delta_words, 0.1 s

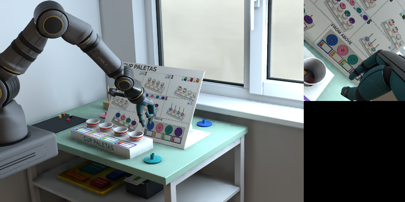R -47 523 1468, -1 100 0, 68 1 73, 9, tips 13 24 104, 13 54 105, 6 37 62. Base. Camera 640, -2 29 96, 100 6 0

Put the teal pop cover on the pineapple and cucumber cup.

R right 3 down 6 near 12 cw 2 open 3t500497500i500503500m500500499 B500500500
